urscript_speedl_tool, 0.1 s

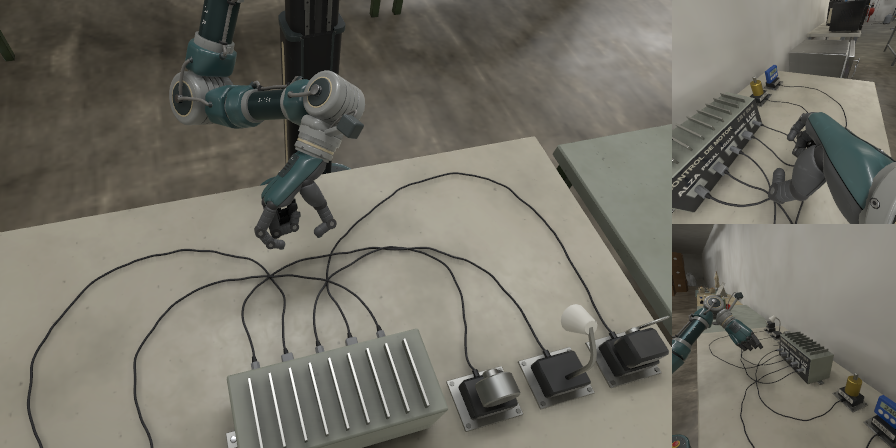R -13 664 392, 25 77 -59, -92 1 -39, 29, tips 16 16 107, 16 78 108, 7 43 74, -10 41 65, -21 39 59. Base. Camera 807, 5 84 54, 100 -6 0

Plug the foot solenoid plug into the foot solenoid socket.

speedl(in_tool([0.008, 0.004, 0.000, -0.02, 0.05, -0.03]), a=5)
rq_move(177)
set_thumb([0.000, 0.000, 0.000])
set_index([0.000, 0.000, 0.000])
set_middle([0.000, 0.000, 0.000])
set_ring([0.000, 0.000, 0.000])
set_little([0.000, 0.000, 0.000])
set_base([0.000, 0.000, 0.00])
